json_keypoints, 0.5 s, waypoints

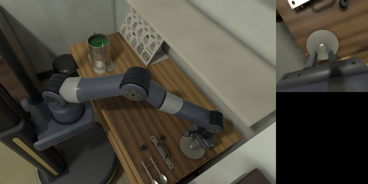R 529 -444 60, 1 0 -100, 8 100 0, 34. Base. Camera 69 -564 907, 35 48 -80, 86 -51 7
{"arm": {"points": [528.3, -444.6, 179.8, 527.2, -471.2, 59.6, 531.4, -417.0, 59.9]}, "base": [0.0, 0.0, 0.000]}

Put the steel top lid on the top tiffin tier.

{"arm": {"points": [528.8, -442.4, 177.3, 527.1, -468.5, 57.1, 531.5, -414.3, 57.6]}, "base": [0.3, 0.0, -0.001]}
